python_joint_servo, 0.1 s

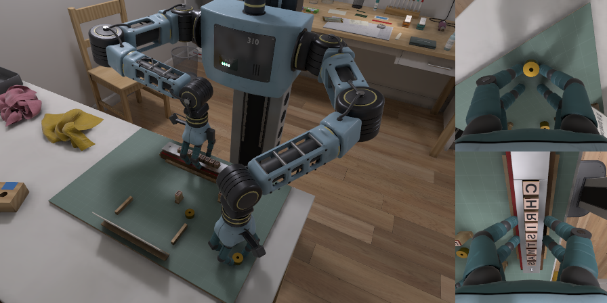R joints 91 22 -100 113 87 -81 -88, 362 -12 46, 0 -1 -100, -100 1 0, 37, tips 19 -27 131, 19 26 131, -19 26 131, -19 -27 131. L joints 90 34 -104 70 -85 78 6, 573 214 24, 0 0 -100, 86 -51 0, 22, tips 19 19 131, 19 -19 131, -19 -18 131, -19 18 131. Torso joints 626. Base. Camera 915 352 659, -67 -32 -66, -46 89 4
right.servo_j([1.595, 0.377, -1.740, 1.964, 1.526, -1.421, -1.544])
right.gripper.move(0.037)
right.move_thumb(0.019, -0.027, 0.131)
right.move_index(0.019, 0.026, 0.131)
right.move_middle(-0.019, 0.026, 0.131)
right.move_ring(-0.019, -0.027, 0.131)
left.servo_j([1.578, 0.589, -1.808, 1.228, -1.490, 1.353, 0.100])
left.gripper.move(0.022)
left.move_thumb(0.019, 0.019, 0.131)
left.move_index(0.019, -0.019, 0.131)
left.move_middle(-0.019, -0.018, 0.131)
left.move_ring(-0.019, 0.018, 0.131)
torso.move(0.626)
base.move(0.000, 0.000, 0.000)

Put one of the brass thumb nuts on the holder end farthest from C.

right.servo_j([1.598, 0.378, -1.735, 1.965, 1.531, -1.426, -1.548])
right.gripper.move(0.043)
right.move_thumb(0.019, -0.031, 0.131)
right.move_index(0.019, 0.030, 0.131)
right.move_middle(-0.019, 0.030, 0.131)
right.move_ring(-0.019, -0.031, 0.131)
left.gripper.move(0.004)
left.move_thumb(0.019, 0.006, 0.126)
left.move_index(0.019, 0.001, 0.122)
left.move_middle(-0.019, 0.002, 0.122)
left.move_ring(-0.019, -0.002, 0.122)
